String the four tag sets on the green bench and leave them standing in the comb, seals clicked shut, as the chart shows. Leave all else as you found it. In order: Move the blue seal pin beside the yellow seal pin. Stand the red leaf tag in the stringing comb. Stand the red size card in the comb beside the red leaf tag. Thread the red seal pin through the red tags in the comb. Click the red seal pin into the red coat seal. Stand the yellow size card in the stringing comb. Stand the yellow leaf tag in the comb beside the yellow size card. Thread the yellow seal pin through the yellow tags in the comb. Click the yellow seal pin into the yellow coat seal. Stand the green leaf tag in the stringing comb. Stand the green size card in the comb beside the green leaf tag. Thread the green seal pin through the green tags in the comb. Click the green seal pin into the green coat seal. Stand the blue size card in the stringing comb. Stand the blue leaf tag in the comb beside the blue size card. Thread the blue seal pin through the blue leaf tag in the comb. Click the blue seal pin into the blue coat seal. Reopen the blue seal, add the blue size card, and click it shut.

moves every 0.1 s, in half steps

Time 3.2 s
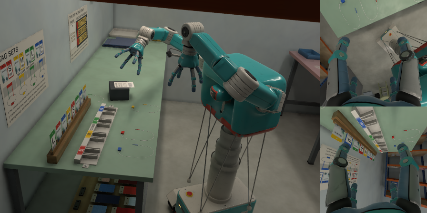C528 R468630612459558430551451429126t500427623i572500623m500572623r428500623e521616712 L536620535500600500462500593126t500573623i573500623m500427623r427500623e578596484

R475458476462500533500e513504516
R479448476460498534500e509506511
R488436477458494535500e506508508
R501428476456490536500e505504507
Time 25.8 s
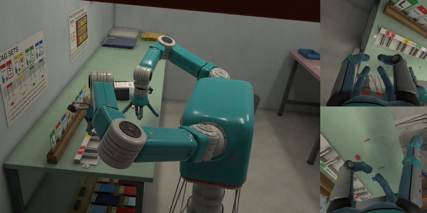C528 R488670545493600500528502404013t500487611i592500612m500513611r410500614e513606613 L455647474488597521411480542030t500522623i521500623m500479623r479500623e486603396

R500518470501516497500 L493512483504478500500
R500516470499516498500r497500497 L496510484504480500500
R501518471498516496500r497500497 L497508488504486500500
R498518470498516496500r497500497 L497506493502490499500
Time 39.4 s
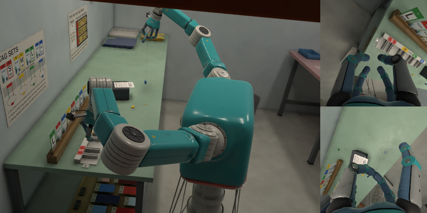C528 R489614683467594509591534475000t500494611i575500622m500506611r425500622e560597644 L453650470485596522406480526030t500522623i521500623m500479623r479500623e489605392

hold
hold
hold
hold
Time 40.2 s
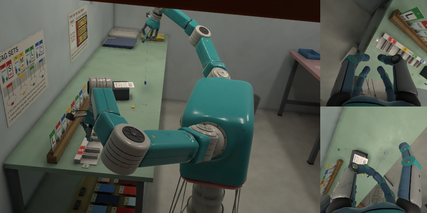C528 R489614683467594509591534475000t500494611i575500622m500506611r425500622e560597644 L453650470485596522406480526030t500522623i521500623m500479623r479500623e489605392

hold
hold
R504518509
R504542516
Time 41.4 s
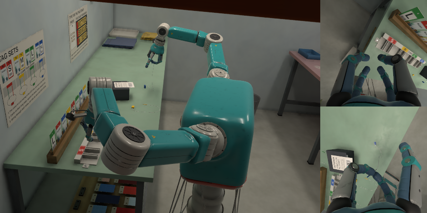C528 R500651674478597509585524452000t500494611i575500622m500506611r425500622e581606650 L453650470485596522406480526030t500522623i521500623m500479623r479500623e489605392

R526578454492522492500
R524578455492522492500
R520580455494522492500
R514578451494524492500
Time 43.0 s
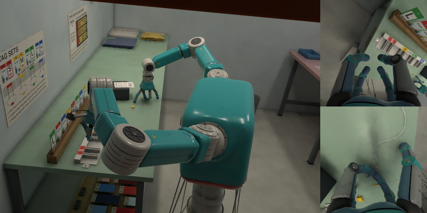C528 R493695641499600500549501413000t500494611i576500621m500506611r424500621e560614650 L453649470485596522406479526030t500522623i521500623m500479623r479500623e489605392

hold
hold
R500498500500500500500
hold
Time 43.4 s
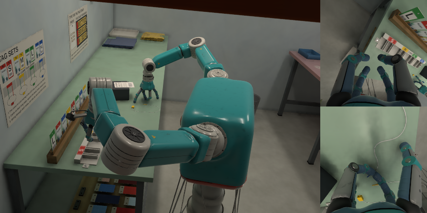C528 R493695641498600499549501413000t500494611i576500621m500506611r425500622e561614651 L453650470485596522406480526030t500522623i521500623m500479623r479500623e489605392

R500500500
hold
hold
R500498500500500500500
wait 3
Rt500504497m500494496
Rt500502499i499500500m500498499
Rt500499500i501500500m500501500
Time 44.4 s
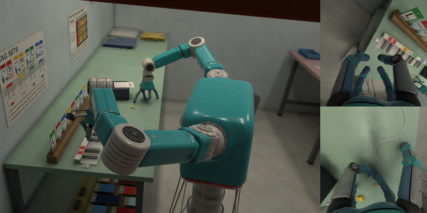C528 R493695641498600500549501413000t500494611i576500621m500506611r425500622e560614650 L453650470485596522406480526030t500522623i521500623m500479623r479500623e489605392

Rt500498500i500500501m500502500
Rt500496500i500500501m500504500
Rt500495500i499500500m500505500
Rt500495500i508500495m500505500r495500498
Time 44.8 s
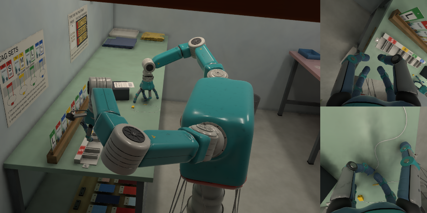C528 R493695641498600500549501413007t500490611i577500621m500510611r425500622e560614650 L453650470485596522406480526030t500522623i521500623m500479623r479500623e489605392

Rt500496500i511500494r488500494
Ri517500489r483500490
Rr483500488
R502496499
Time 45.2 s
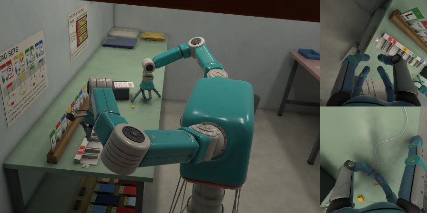C528 R493695641498600500549501413012t500487611i593500611m500513611r408500612e560614650 L453650470485596522406480526030t500522623i521500623m500479623r479500623e489605392

R504488500501500497500i504500496
R504478500500500496500
R502464499
R500448496501496502500t500496500m500505500
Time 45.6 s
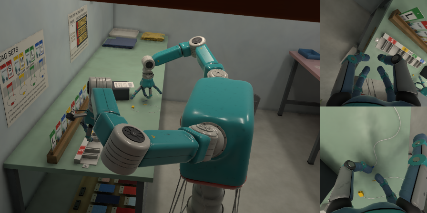C528 R493689641500600500549500413012t500487611i595500609m500513611r404500608e561613650 L453650470485596522406480526030t500522623i521500623m500479623r479500623e489605392

R500428474499478509500t500491500m500509500
R499414451499458513500t500492500
R496406434499446518500
R492404425498438520500
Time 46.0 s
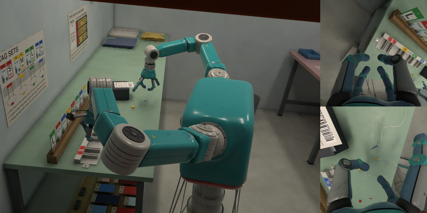C528 R492670630488599498575507434029t500478611i596500609m500521611r404500608e567608650 L453650470485596522406480526030t500522623i521500623m500479623r479500623e489605392

R493402422498436520500
R495406426498438520500
R497424441497450519500
R497444458497464512500e504484494
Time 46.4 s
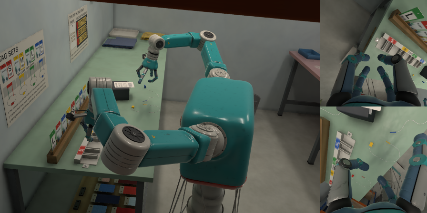C528 R491653615476597490593520470030t500478611i596500609m500522611r404500608e570604649 L453650470485596522406480526030t500522623i521500623m500479623r479500623e489605392

R499470477498482505500
hold
R502498499500500500500
hold
B500500501
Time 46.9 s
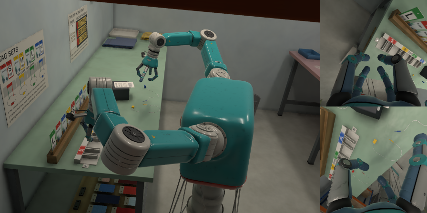C528 R491650613476596488595521475030t500478611i596500609m500522611r404500608e570602648 L453650470485596522406480526030t500522623i521500623m500479623r479500623e489605392

B503500511
B507500528
B510501546
R497498497 L500500496 B512502556
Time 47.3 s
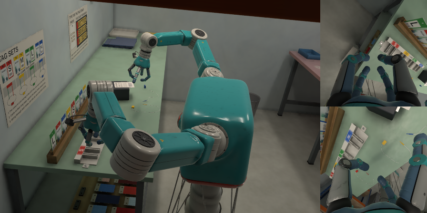C528 R478650606477596486596521484030t500478611i596500609m500522611r404500608e557602649 L454650460483596520404480517030t500522623i521500623m500479623r479500623e495605388

B513504557
B512505547
B508507529
R503498503 L501496502 B504509509
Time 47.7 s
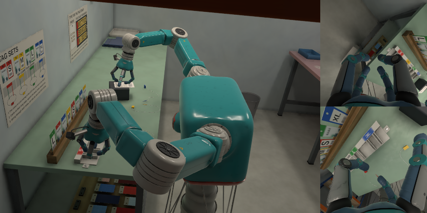C528 R461651595479596483598520496030t500478611i596500609m500522611r404500608e531602647 L456650447481596518402480504030t500522623i521500623m500479623r479500623e509605379

R508496503 L504494505
hold
L500498500
hold
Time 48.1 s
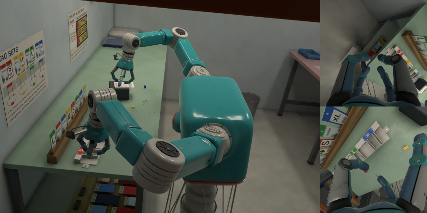C528 R462650595479596483598521496030t500478611i596500609m500522611r404500608e531602647 L456650448481596518402480504030t500522623i521500623m500479623r479500623e508605379

hold
hold
hold
hold
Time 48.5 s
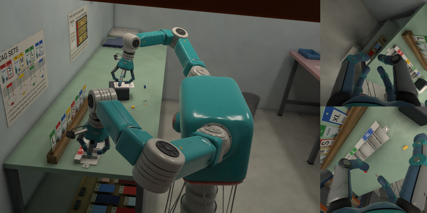C528 R462650596479596483598521496030t500478611i596500609m500522611r404500608e531602647 L456650448481596518402480504030t500522623i521500623m500479623r479500623e508605380

Rt500499501i499500501m500502502r500500501 B500500500
Rt500489508i495500505m500511509r505500505
Rt500472514i487500510m500529514r514500510
Rt500459511i480500512m500539511r521500513
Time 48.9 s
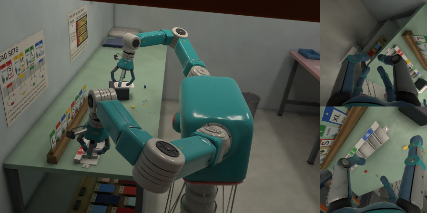C528 R462650596479596483598521496065t500460623i589500615m500539623r412500615e531602647 L456650448481596518402480504030t500522623i521500623m500479623r479500623e508605380

Rt500462504i481500511m500537505r519500511
Rt500475498m500527498
Rt500488498
Rm500507498
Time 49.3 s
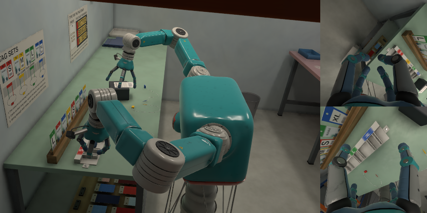C528 R462650596479596483598521496126t500429623i574500623m500570624r426500623e531602647 L456650448481596518402480504030t500522623i521500623m500479623r479500623e508605380

hold
R499498498499504498500t500509500i492500500m500492500r508500500 L496498506502492495500
R491498495498512494500t500512500i488500500m500487500r512500500 L482498519505478485500
R482500493495520489500t500511500i489500500m500488500r511500500 L465500534509464475500
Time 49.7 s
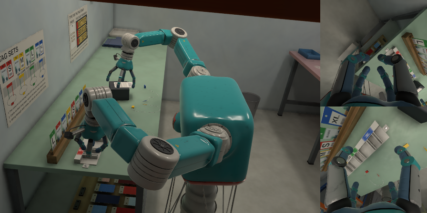C528 R461650595481597483598517490112t500437624i564500624m500563623r436500624e530602647 L454650450486597519401487493030t500522623i521500623m500479623r479500623e505605382

R475500491494526485500t500508499i490500499m500489499r510500499 L453502548512450467500
R471500488492532482500t500506500i489500500m500489500r511500500 L448502552512442462500
R470500486492532482500t500505500i489500500m500488500r511500500 L448504552513438460500
R472500486493532483500t500505500i488500500m500488500r512500500 L448504552513438460500
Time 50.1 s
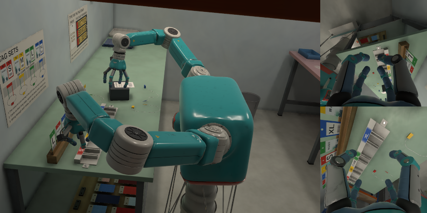C528 R454651592490598481594503466092t500444624i552500623m500550623r448500623e521602643 L442651462505596527415518450030t500522623i521500623m500479623r479500623e491607395

R473500488493532483500t500507500i489500500m500488500r511500500 L448506552513440460500
R473500488492532482500t500508500i488500500m500488500r512500500 L449504554515440459500
R473500488492532482500t500508500i488500500m500488500r512500500 L448504552516440461500
R473500488493532483500t500508500i488500500m500488500r512500500 L447502550514438461500
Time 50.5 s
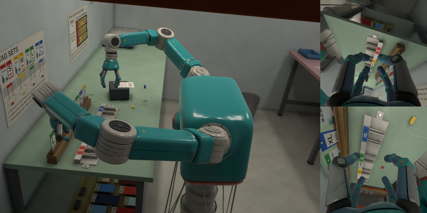C528 R448652589499597476582487445069t500454623i538500623m500537623r462500623e513602638 L430652474519588543456546423030t500522623i521500623m500479623r479500623e481611409

R473500488493534483500t500508500i488500500m500488500r512500500 L448500552513438460500
R474502489492534482500t500511500i487500500m500488500r513500500 L448500552513440460500
R473502488492532482500t500512500i488500500m500495500r512500500 L448504552513440460500
R473502488491532484500t500513500i494500500m500495500r506500500e473502477 L450506551514438461500
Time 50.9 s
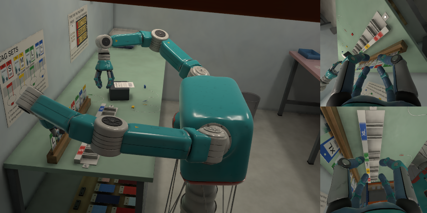C528 R441652586506595470563473427046t500466624i525500624m500526623r475500624e505604633 L419653486520577561511560421030t500522623i521500623m500479623r479500623e474617423

R473500488491532484500t500513500i496500500m500496500r504500500 L452506551514438461500
R473498488493532483500t500503499i495500498m500494499r505500498 L454510550514440461500
R473500488492532482500t500505497i489500496m500489496r511500496 L457518548514444461500
R471500488493532483500t500502500i499500500m500499500r501500500 L467522540512452467500
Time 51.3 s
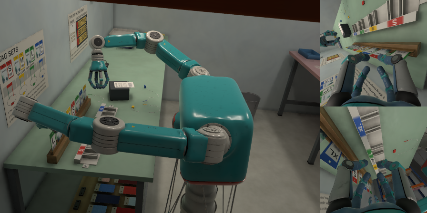C528 R435653584510592461539461417030t500475622i517500621m500518621r483500621e499605627 L408657497511565575559557443030t500522623i521500623m500479623r479500623e472623434

R471500488493532483500t500506499i496500499m500497499r504500499 L484524529510466476500
R473498488493532483500t500508499i494500498m500494498r506500498 L494520516505480487500
R473498488492532482500t500501501i504500501m500503501r496500501 L498508505502492495500
R474498489492534482500t500499501
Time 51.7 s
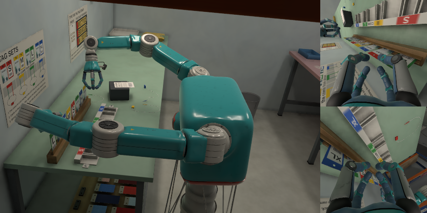C528 R428653581512588453511452413023t500480622i517500621m500517621r483500621e493608621 L406660500507561579571552453030t500522623i521500623m500479623r479500623e471627435

R474500489493532483500
R473500488491532484500r497500501
R473500488491532484500
R473500488493532483500
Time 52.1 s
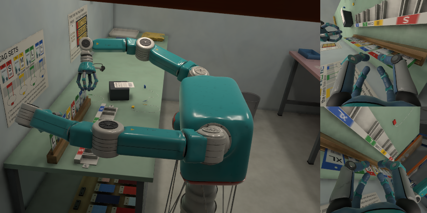C528 R422653578511583445483447417029t500478623i522500623m500521623r479500623e489611616 L406660500507561579571553453030t500522623i521500623m500479623r479500623e471627435

R475502487492532482500
R476504489492534482500
R476504489493534483500
R477506486491532484500
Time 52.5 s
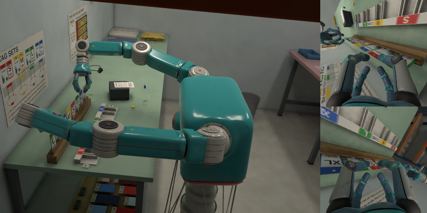C528 R416655575507578438456447428029t500478623i522500623m500521623r479500623e485616610 L406660500507561579571553453030t500522623i521500623m500479623r479500623e471627435

R477510488490532482500
R479512487492532482500
R481514486492532482500
R485514489493530483500
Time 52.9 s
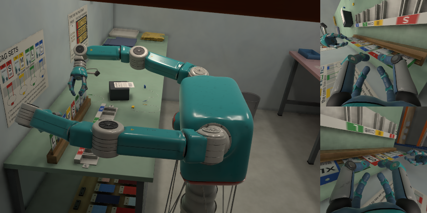C528 R411658572502573431432450445029t500478623i522500623m500521623r479500623e482620607 L406660500507561579571553453030t500522623i521500623m500479623r479500623e471627435

R490514491495524487500
R498510494496514491500
R502504499498506496500
R502498499
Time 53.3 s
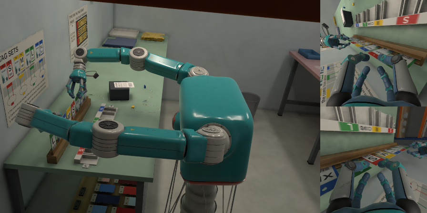C528 R410660571500571429425453453029t500478623i522500623m500521623r479500623e482622607 L406660500507561579571553453030t500522623i521500623m500479623r479500623e471627435

hold
hold
hold
L502516510
L503534518
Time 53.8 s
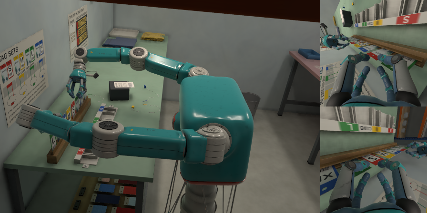C528 R410660571500571430425453453029t500478623i522500623m500521623r479500623e482622607 L407663502507561579571553453030t500522623i521500623m500479623r479500623e471628435

L502536521
L501526519501498502500
L504520520
L505514517t500496500i497500500m500503500r503500500
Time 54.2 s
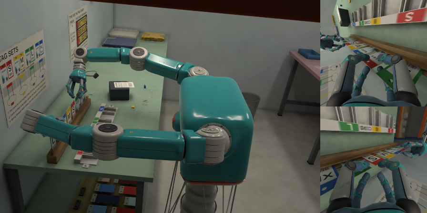C528 R410660571500571430425453453029t500478623i522500623m500521623r479500623e482622607 L407669505506561579571553454030t500522623i521500623m500479623r479500623e471632437

L502506510t500495500i496500500m500504500r504500500
L501500502t500495500i496500500m500504500r504500500
Lt500495500i495500500m500505500r505500500
Lt500495500i495500500m500505500r505500500
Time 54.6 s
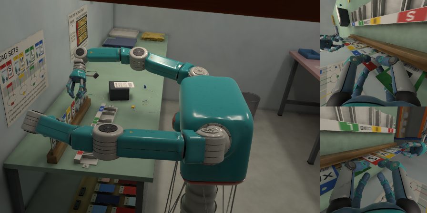C528 R410660571500571430425453453029t500478623i522500623m500521623r479500623e482622607 L407670507506561579571553454019t500515623i517500623m500483623r483500623e471633438

Lt500495500i495500500m500505500r505500500
Lt500495500i495500500m500505500r505500500
Lt500495500i495500500m500505500r505500500
Lt500495500i495500500m500505500r505500500
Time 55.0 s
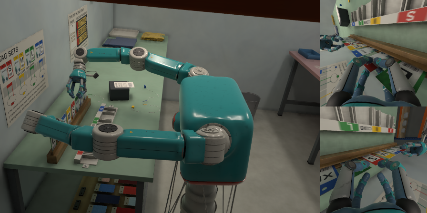C528 R410660571500571430425453453029t500478623i522500623m500521623r479500623e482622607 L407670507506561579571553454007t500509623i511500623m500489623r489500623e471633438

Lt500495500i495500500m500505500r505500500
Lt500498500i495500500m500506500r505500500
Lt500500499i494500499m500501499r501500499
Lt500497498i497500498m500503498r503500498
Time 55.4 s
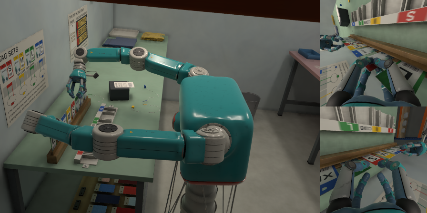C528 R410660571500571430425453453029t500478623i522500623m500521623r479500623e482622607 L407670507506561579571553454004t500508624i508500624m500491624r491500624e471633438

Lt500492496i492500495m500509495r509500495
Lt500488494i487500492m500515492r515500492
Lt500486492i483500489m500518489r517500489
L503494501m500517490r516500490
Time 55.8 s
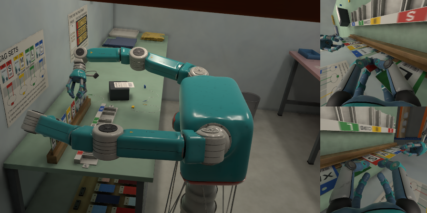C528 R410660571500571430425453453029t500478623i522500623m500521623r479500623e482622607 L407670507506561579571553454000t500506623i507500623m500493623r493500623e471633438

L502482499m500516490
L502468499498502501500t500488493
L508452503496506506500
L520448507490512513500
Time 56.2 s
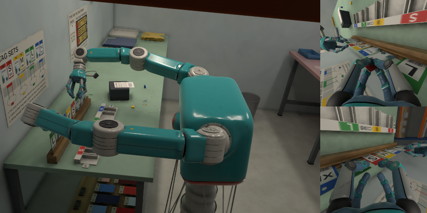C528 R410660571500571430425453453029t500478623i522500623m500521623r479500623e482622607 L408663507506563577568554450000t500506623i507500623m500493623r493500623e471629438

L540464503479526526500
L559486497468538537500
L566502492464542543500
L563514489463542546500
